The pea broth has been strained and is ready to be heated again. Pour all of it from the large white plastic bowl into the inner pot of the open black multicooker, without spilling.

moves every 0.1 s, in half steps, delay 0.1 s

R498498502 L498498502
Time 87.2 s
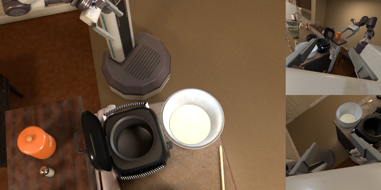C570 R465762414565573481476496403104e366747437 L544745473443507418418499557104e591788573

hold
hold
L499500504
hold
R499500504
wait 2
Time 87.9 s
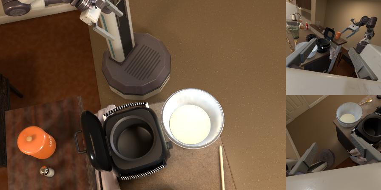C570 R465762414565573481476496403104e366747437 L544746474443507418418499557104e590788573

R498498502
hold
hold
hold
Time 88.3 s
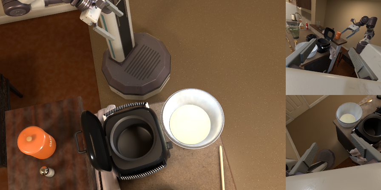C570 R465762414565573481476496403104e366747437 L544746474443507418418499557104e590788573

hold
hold
hold
hold
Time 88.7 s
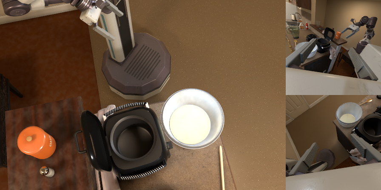C570 R465762414565573481476496403104e366747437 L544746474443507418418499557104e590788573

hold
hold
hold
hold
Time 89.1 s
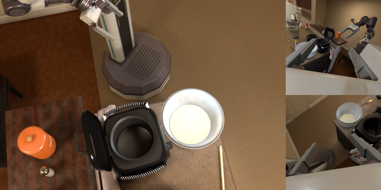C570 R465762414565573481476496403104e366747437 L544746474443507418418499557104e590788573

hold
hold
hold
hold
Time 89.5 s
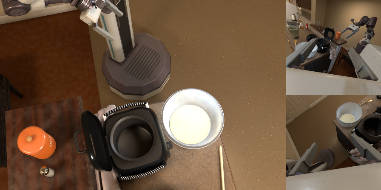C570 R465762414565573481476496403104e366747437 L544746474443507418418499557104e590788573

hold
hold
hold
hold
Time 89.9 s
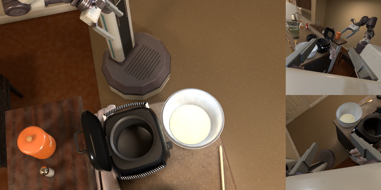C570 R465762414565573481476496403104e366747437 L544746474443507418418499557104e590788573

hold
hold
hold
hold
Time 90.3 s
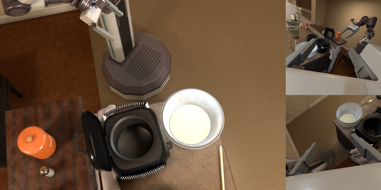C570 R465762414565573481476496403104e366747437 L544746474443507418418499557104e590788573

hold
hold
hold
hold
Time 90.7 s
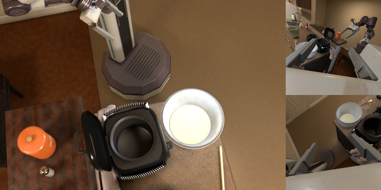C570 R465762414565573481476496403104e366747437 L544746474443507418418499557104e590788573

hold
hold
hold
hold
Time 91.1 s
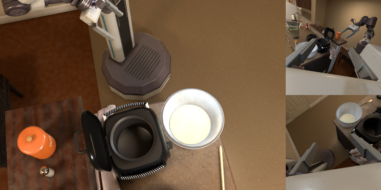C570 R465762414565573481476496403104e366747437 L544746474443507418418499557104e590788573

hold
hold
hold
hold
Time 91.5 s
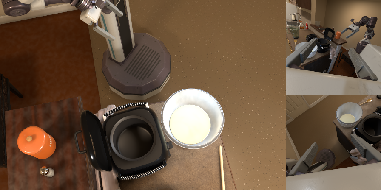C570 R465762414565573481476496403104e366747437 L544746474443507418418499557104e590788573

hold
hold
hold
hold
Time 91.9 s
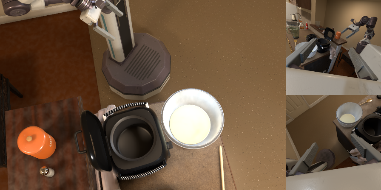C570 R465762414565573481476496403104e366747437 L544746474443507418418499557104e590788573

hold
hold
hold
hold
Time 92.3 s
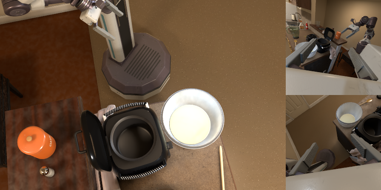C570 R465762414565573481476496403104e366747437 L544746474443507418418499557104e590788573

hold
hold
hold
hold
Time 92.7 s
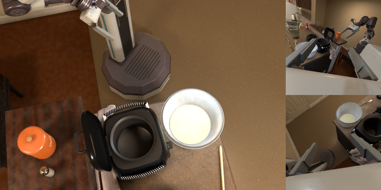C570 R465762414565573481476496403104e366747437 L544746474443507418418499557104e590788573

hold
hold
hold
hold
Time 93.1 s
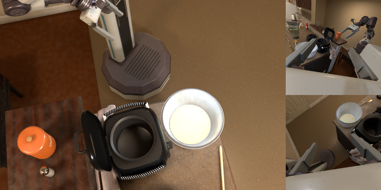C570 R465762414565573481476496403104e366747437 L544746474443507418418499557104e590788573

hold
hold
hold
hold
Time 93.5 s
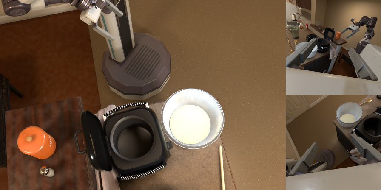C570 R465762414565573481476496403104e366747437 L544746474443507418418499557104e590788573

hold
hold
hold
hold
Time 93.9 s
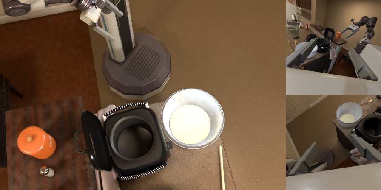C570 R465762414565573481476496403104e366747437 L544746474443507418418499557104e590788573

hold
hold
hold
hold
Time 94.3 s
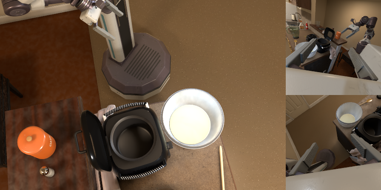C570 R465762414565573481476496403104e366747437 L544746474443507418418499557104e590788573

hold
hold
hold
hold
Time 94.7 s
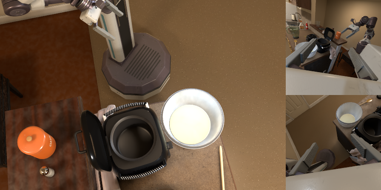C570 R465762414565573481476496403104e366747437 L544746474443507418418499557104e590788573

hold
hold
hold
hold
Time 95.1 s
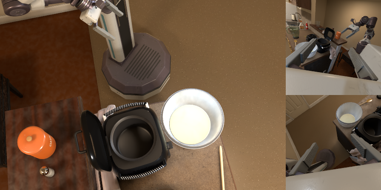C570 R465762414565573481476496403104e366747437 L544746474443507418418499557104e590788573

hold
hold
hold
hold
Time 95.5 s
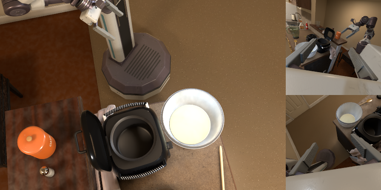C570 R465762414565573481476496403104e366747437 L544746474443507418418499557104e590788573

hold
hold
hold
hold
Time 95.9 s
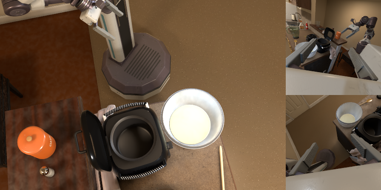C570 R465762414565573481476496403104e366747437 L544746474443507418418499557104e590788573

hold
hold
hold
hold
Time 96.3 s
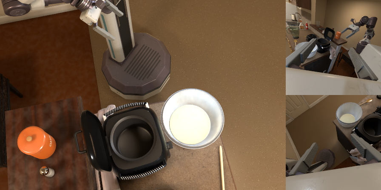C570 R465762414565573481476496403104e366747437 L544746474443507418418499557104e590788573

hold
hold
hold
hold
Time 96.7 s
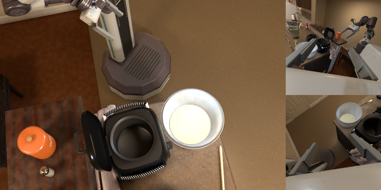C570 R465762414565573481476496403104e366747437 L544746474443507418418499557104e590788573

hold
hold
hold
hold
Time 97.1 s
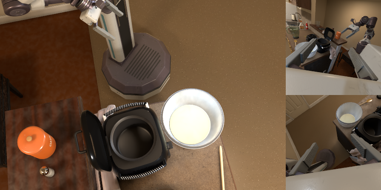C570 R465762414565573481476496403104e366747437 L544746474443507418418499557104e590788573

hold
hold
hold
hold
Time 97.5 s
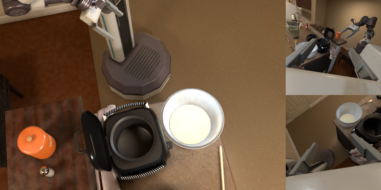C570 R465762414565573481476496403104e366747437 L544746474443507418418499557104e590788573

hold
hold
hold
hold
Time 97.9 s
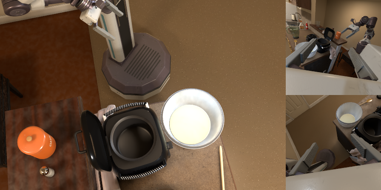C570 R465762414565573481476496403104e366747437 L544746474443507418418499557104e590788573

hold
hold
hold
hold
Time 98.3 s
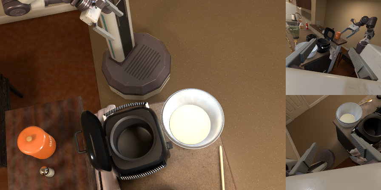C570 R465762414565573481476496403104e366747437 L544746474443507418418499557104e590788573

hold
hold
hold
hold
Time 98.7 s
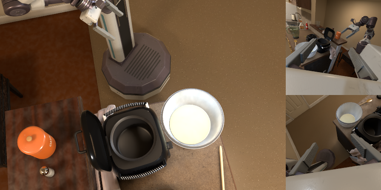C570 R465762414565573481476496403104e366747437 L544746474443507418418499557104e590788573

hold
hold
hold
hold
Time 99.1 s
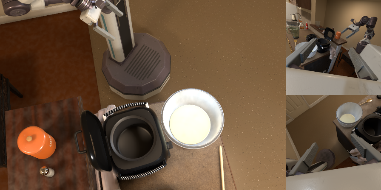C570 R465762414565573481476496403104e366747437 L544746474443507418418499557104e590788573

hold
hold
hold
hold
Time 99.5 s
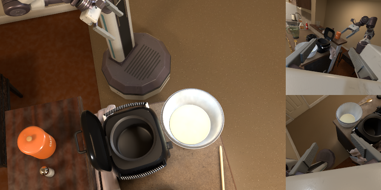C570 R465762414565573481476496403104e366747437 L544746474443507418418499557104e590788573

hold
hold
hold
hold
